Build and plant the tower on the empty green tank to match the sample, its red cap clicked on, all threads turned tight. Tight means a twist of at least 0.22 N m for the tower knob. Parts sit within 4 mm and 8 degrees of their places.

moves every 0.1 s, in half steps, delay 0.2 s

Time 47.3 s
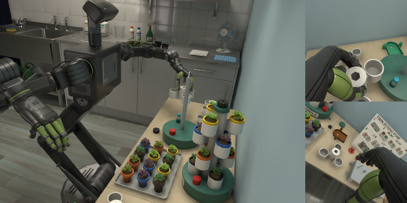C526 R430601389500600500595500469096t515488623i521606624m504606625r487607622l472604602e361596434 L554624562491585448402500517037t514482624i524433625m507427625r490457556l478458551e495598658

L527404448500506500500e573490433
L518404449500506500500
L510402447499506498500
L501402448499506498500
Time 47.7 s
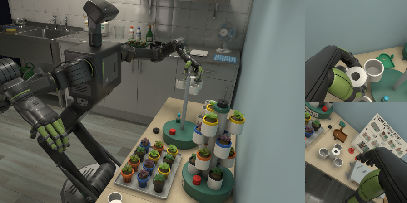C526 R430601389500600500595500469096t515488623i521606624m504606625r487607622l472604602e361597434 L561604551488585449402499522037t515482624i524433625m507427625r490457556l478458551e511600644

L493404447500506500500
L486404447500506500500
L478406447499506498500
L472406449499506498500
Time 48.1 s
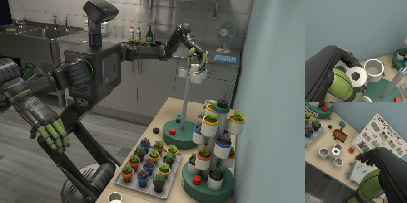C526 R430601389500600500595500469096t515488623i521606624m504606625r487607622l472604602e361597434 L561583539485585449404500527037t515482624i524433625m507427625r490457556l478458551e523592628

L469406448500506500500
L473432453500506500500
L479478466
L489506481500502500500
